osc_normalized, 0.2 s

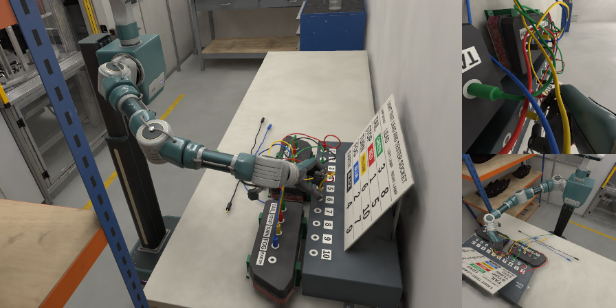R 758 -330 118, 77 4 -64, -5 100 0, 11, tips 18 29 106, 17 66 108, 7 43 74, -10 41 66, -22 39 60. Base. Camera 780 -1138 788, -28 79 -55, 96 27 -10

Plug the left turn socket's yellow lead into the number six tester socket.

[-0.006, -0.003, 0.000, 0.008, 0.000, 0.000, 0.77, 0.000, 0.000, 0.000, 0.000, 0.000, 0.000, -0.007, 0.002, 0.001, 0.000, 0.000, 0.000, 0.000, 0.000, 0.000, 0.000, 0.000, 0.000]
